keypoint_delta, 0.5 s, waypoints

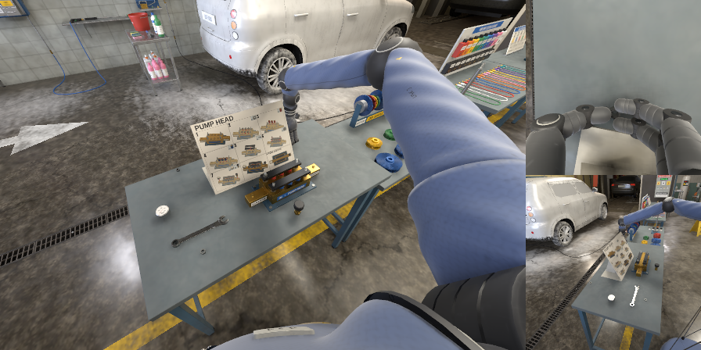R 119 691 894, -4 100 -4, 64 0 -77, 3, tips 0 -15 158, 15 11 160, -15 11 160. Base. Head -15 46. Camera 696, 0 73 69, 100 0 0

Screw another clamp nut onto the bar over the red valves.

R570398446541500476540493488t500504498i500496498m500497498 B500500499
